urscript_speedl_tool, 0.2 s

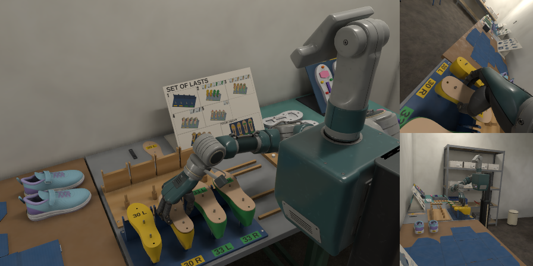R -84 763 762, -5 100 5, -89 -2 -46, 45, tips 15 16 124, 24 75 125, 6 76 125, -10 42 56, -22 42 51. Base. Camera 880, -1 53 85, 100 3 0

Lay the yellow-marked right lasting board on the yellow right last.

speedl(in_tool([0.000, 0.000, 0.000, 0.00, 0.00, 0.00]), a=5)
rq_move(127)
set_thumb([0.000, -0.021, 0.001])
set_index([0.001, 0.016, 0.001])
set_middle([0.000, 0.016, 0.001])
set_ring([0.000, 0.000, 0.000])
set_little([0.000, 0.000, 0.000])
set_base([0.000, 0.000, 0.00])
